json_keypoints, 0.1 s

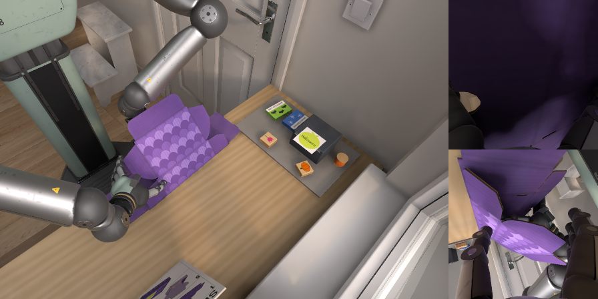R 478 24 868, -54 59 -60, -83 -48 28, 116, tips 0 -60 151, 23 74 147, 0 74 147, -23 75 146. L 397 127 734, 42 1 -91, 91 4 42, 126, tips 0 103 124, 23 -102 129, 0 -102 129, -23 -102 129. Base. Camera 904 -109 1608, -38 41 -83, 69 72 5
{"right": {"points": [543.3, -46.7, 939.1, 534.7, 56.9, 848.5, 421.5, -8.4, 886.9], "thumb": [0.0, -60.2, 150.6], "index": [23.0, 73.9, 146.7], "middle": [0.0, 73.7, 146.7], "ring": [-23.0, 74.9, 146.2]}, "left": {"points": [347.0, 125.4, 842.7, 463.6, 129.2, 764.5, 331.1, 123.9, 703.1], "thumb": [0.0, 102.9, 124.3], "index": [23.0, -102.3, 128.5], "middle": [0.0, -102.3, 128.5], "ring": [-23.0, -101.5, 129.1]}, "base": [0.0, 0.0, 0.000]}

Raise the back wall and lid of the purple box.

{"right": {"points": [568.0, -45.3, 937.4, 563.5, 60.7, 845.3, 442.1, -9.4, 886.5], "thumb": [0.0, -75.2, 145.6], "index": [23.0, 73.5, 146.7], "middle": [0.0, 73.6, 146.8], "ring": [-23.0, 73.6, 146.8]}, "left": {"points": [350.3, 125.9, 837.3, 462.3, 129.5, 752.6, 326.6, 125.3, 698.8], "thumb": [0.0, 87.9, 135.3], "index": [23.0, -102.6, 128.2], "middle": [0.0, -103.5, 126.6], "ring": [-23.0, -104.3, 126.2]}}
